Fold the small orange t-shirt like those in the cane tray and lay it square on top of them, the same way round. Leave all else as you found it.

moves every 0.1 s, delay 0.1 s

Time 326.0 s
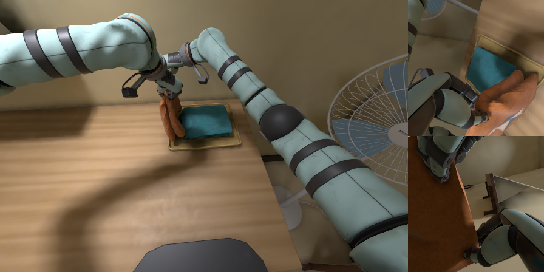C553 R465576376461581543408466480003t510529605i517544606m504545607e545563306 L472576347460581542408465480004t511470605i517452604m502455606e405531288 E495542

hold
hold
R502498498 L502498499
R503498497
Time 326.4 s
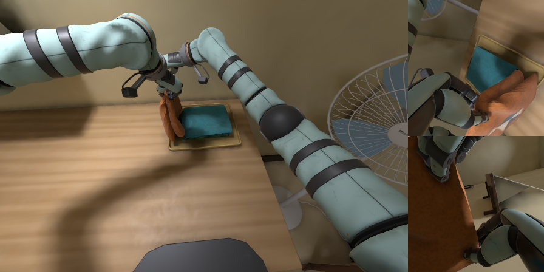C553 R465576376461581543408466480003t510529605i517544606m504545607e545563306 L472576347460581542408465480004t511470605i517452604m502455606e405531289 E495542

hold
hold
hold
hold
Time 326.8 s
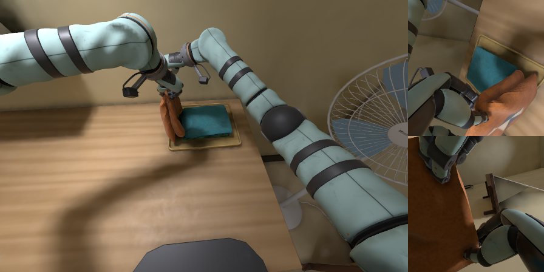C553 R466576376461581543408466480003t510529605i517544606m504545607e545564306 L472575347460581542408465480004t511470605i517452604m502455606e406531289 E495542

R501500498500500501500 L501501498
R502503499 L502504498
R503504499 L503504499500500501500
R504504498499500501500 L504504499
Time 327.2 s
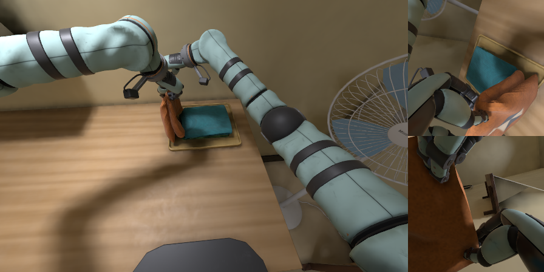C553 R466576376460581543408465480003t510529605i517544606m504545607e545564306 L472577347460581542408465480004t511470605i517452604m502455606e406531289 E495542

R505503498 L505503499
R505502499500500501500 L505502499500500501500
R506501499 L505501499
R507501499500500501500 L506501499500500501500
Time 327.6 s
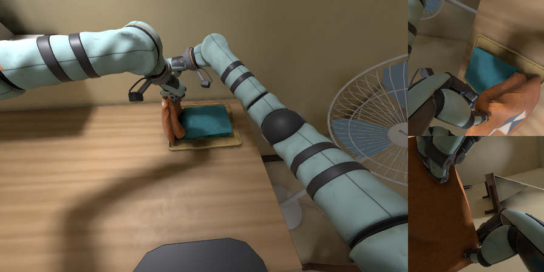C553 R468579376459581542409464480003t510529605i517544606m504546607e547566305 L474579347459581542409464480004t511470605i517452604m502455606e407532290 E495542

R509500499500501501500 L508501499500501501500
R511500499 L510500500
R513500499500501501500 L511500500500501501500
R513500499 L512500499
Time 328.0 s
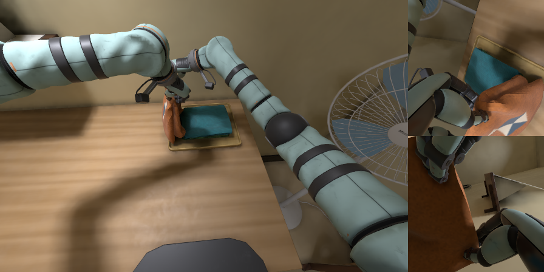C553 R471579376459581543409463481003t510529605i517544606m504546607e550569305 L477580348459581542409463481004t511470605i517452604m502455606e410532291 E495542

R513499499 L512499499
R513499500500501501500 L512499500500501501500
R513499500 L512499500
R514499500 L513499500
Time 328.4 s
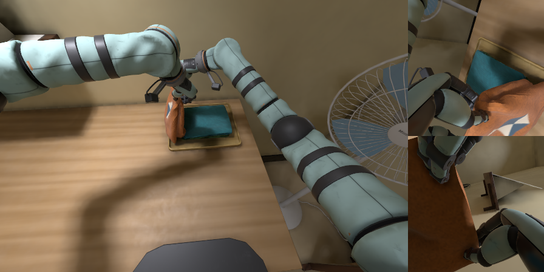C553 R477580377458580543409462483003t510529605i517544606m504546607e554571305 L482580348458580543409462483004t511470605i517452604m502455606e415532293 E495542

R514499500500500501500 L514499500500501501500
R514500500500501501500 L514499500
R515500500500501501500 L513500500
R515500500 L513501500501501501500
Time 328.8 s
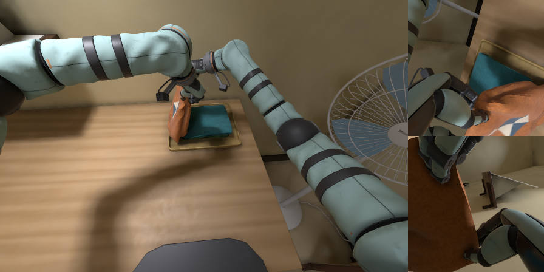C553 R483581377458580543409461484003t510529605i517544606m504546607e558573304 L488580349458580543410461484004t511470605i517452604m502455606e420532295 E495542

R514501500499501501500 L514502500
R514502501 L514502501
R515503501 L514502500500501500500
R514503500500500501500 L513503500500501501500
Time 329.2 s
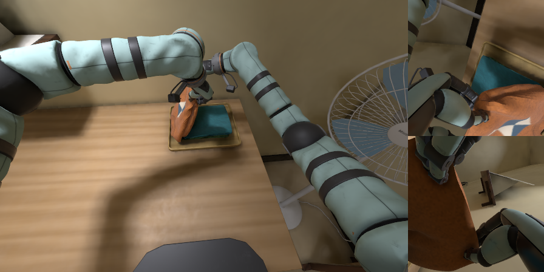C553 R489582378458579543410460485003t510529605i517544606m504546607e562575304 L494582350457579544410460484004t511470605i517452604m502455606e426533297 E495542

R508501499 L508501500
R503499499 L502499499500500500500
L499498498
hold
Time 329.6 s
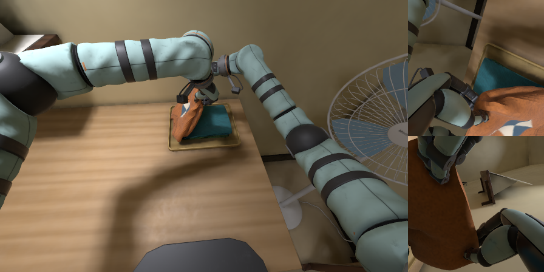C553 R493583378457579543410459485003t510529605i517544606m504546607e564576303 L497583350457579544410459485004t511470605i517452604m502455606e430534298 E495542

hold
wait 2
R499498499
hold
hold
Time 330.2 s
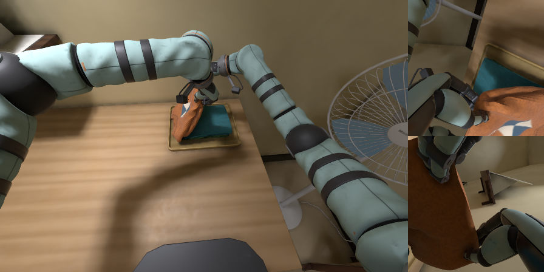C553 R493583379457579543410459485003t510529605i517544606m504546607e564576303 L497583350457579544410459485004t511470605i517452604m502455606e430534298 E495542

hold
R501499498 L501499499
R505502499500501500500 L505501499
R510504500 L510504500
